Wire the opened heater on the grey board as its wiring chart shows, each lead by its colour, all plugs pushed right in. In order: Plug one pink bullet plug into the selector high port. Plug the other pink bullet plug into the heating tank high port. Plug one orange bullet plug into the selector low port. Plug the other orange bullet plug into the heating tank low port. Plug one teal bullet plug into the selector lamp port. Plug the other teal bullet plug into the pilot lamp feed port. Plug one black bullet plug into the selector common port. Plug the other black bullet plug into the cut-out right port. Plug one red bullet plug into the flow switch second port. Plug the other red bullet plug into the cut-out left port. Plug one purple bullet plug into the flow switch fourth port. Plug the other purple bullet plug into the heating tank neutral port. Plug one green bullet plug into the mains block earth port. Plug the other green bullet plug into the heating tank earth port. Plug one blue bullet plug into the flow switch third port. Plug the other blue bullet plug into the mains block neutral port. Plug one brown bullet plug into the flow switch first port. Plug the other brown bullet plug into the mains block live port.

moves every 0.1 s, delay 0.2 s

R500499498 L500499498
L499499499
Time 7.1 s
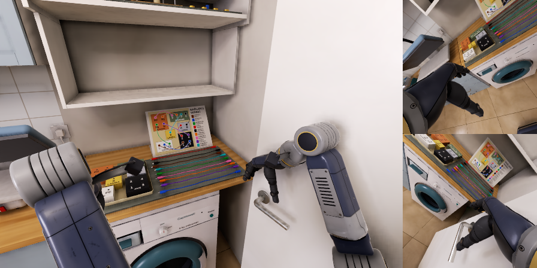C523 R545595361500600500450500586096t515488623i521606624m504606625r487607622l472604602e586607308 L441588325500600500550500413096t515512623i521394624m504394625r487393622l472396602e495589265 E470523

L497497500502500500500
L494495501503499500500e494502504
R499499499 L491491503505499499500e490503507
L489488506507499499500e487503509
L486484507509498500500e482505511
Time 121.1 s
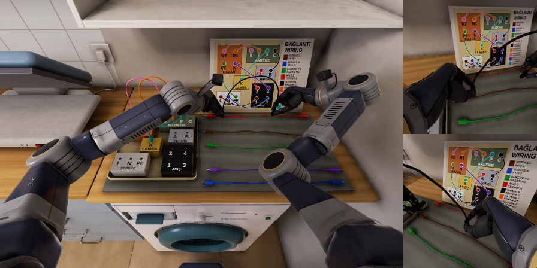C548 R568608373439579495492500600002t515535624i516557625m506546562r490543556l478542550e551600304 L518608369561579505508500400000t515464625i516441627m507455562r490457556l478458551e420588304 E500548

hold
hold
hold
hold
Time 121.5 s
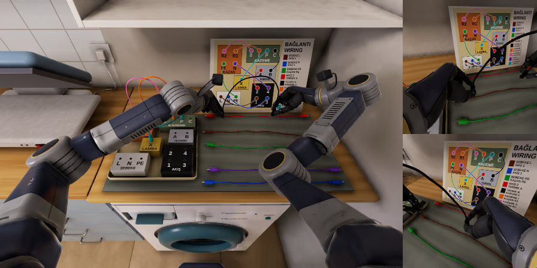C548 R568608373439579495492500600002t515535624i516557625m506546562r490543556l478542550e551600304 L518608369561579505508500400000t515464625i516441627m507455562r490457556l478458551e420588304 E500548

hold
hold
hold
hold
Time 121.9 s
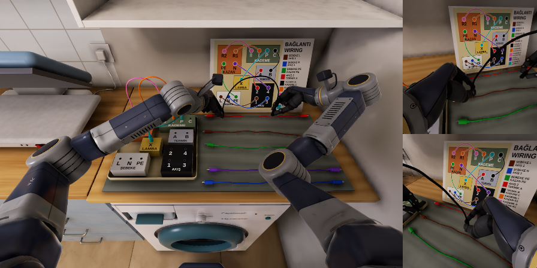C548 R568608373439579495492500600002t515535624i516557625m506546562r490543556l478542550e551600304 L518608369561579505508500400000t515464625i516441627m507455562r490457556l478458551e420588304 E500548

hold
Lt504485495
hold
hold
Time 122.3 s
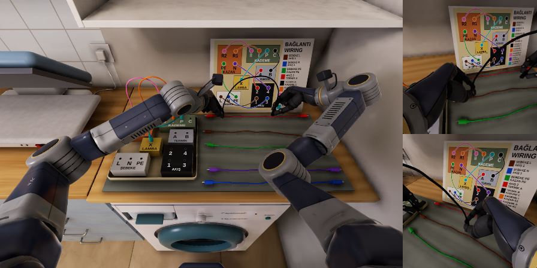C548 R568608373439579495492500600002t515535624i516557625m506546562r490543556l478542550e551600304 L518608369561579505508500400000t515464625i516441627m507455562r490457556l478458551e420588304 E500548

hold
hold
hold
hold
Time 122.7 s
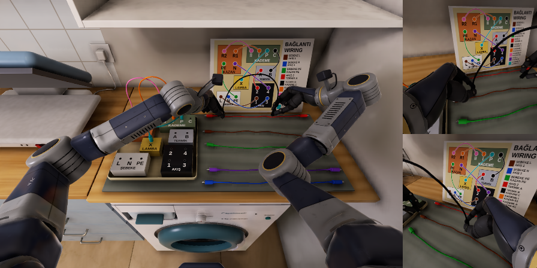C548 R568608373439579495492500600002t515535624i516557625m506546562r490543556l478542550e551600304 L518608369561579505508500400000t517464625i516442627m507455562r490457556l478458551e420588304 E500548

hold
hold
Ri502490496 Lt501485495
hold
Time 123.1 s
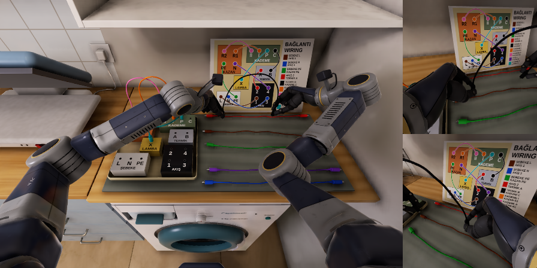C548 R568608373439579495492500600002t515535624i516557625m506546562r490543556l478542550e551600304 L518608369561579505508500400000t517464625i516442627m507455562r490457556l478458551e420588304 E500548

hold
hold
hold
hold
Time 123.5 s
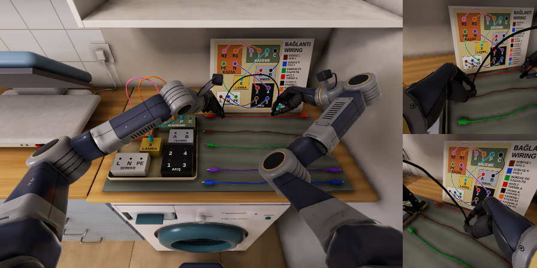C548 R568608373439579495492500600002t515534624i516557624m506546562r490543556l478542550e551600304 L518608369561579505508500400000t517464625i516441627m507455562r490457556l478458551e420588304 E500548

hold
hold
hold
hold
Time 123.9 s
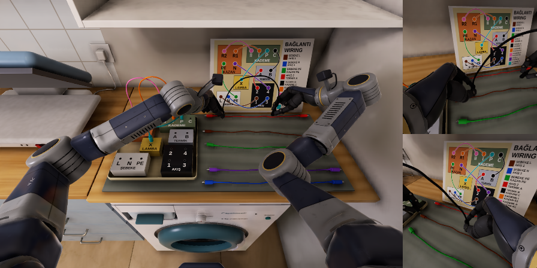C548 R568608373439579495492500600002t515534624i517557624m506546562r490543556l478542550e551600304 L518608369561579505508500400000t517464625i516441627m507455562r490457556l478458551e420588304 E500548

hold
hold
hold
Lt500485495
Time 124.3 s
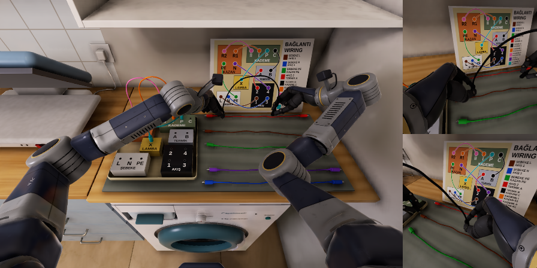C548 R568608373439579495492500600002t515534624i517557624m506546562r490543556l478542550e551600304 L518608369561579505508500400000t517464625i516441627m507455562r490457556l478458551e420588304 E500548

hold
hold
hold
hold
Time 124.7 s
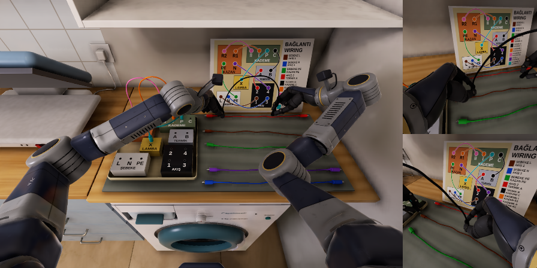C548 R568608373439579495492500600002t515534624i517557624m506546562r490543556l478542550e551600304 L518608369561579505508500400000t516464625i516441627m507455562r490457556l478458551e420588304 E500548

hold
hold
hold
hold
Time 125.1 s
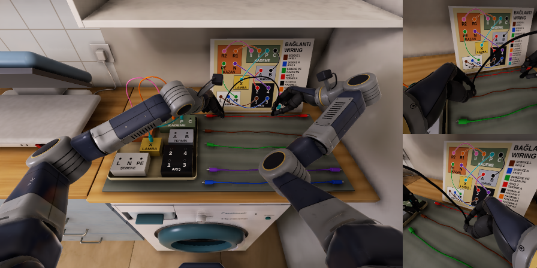C548 R568608373439579495492500600002t515534624i517557624m506546562r490543556l478542550e551600304 L518608369561579505508500400000t516464625i516441627m507455562r490457556l478458551e420588304 E500548

hold
hold
hold
hold
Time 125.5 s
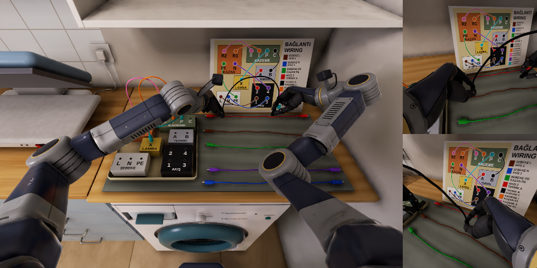C548 R568608373439579495492500600002t515534624i517557624m506546562r490543556l478542550e551600304 L518608369561579505508500400000t516464625i516441627m507455562r490457556l478458551e420588304 E500548

hold
hold
hold
hold
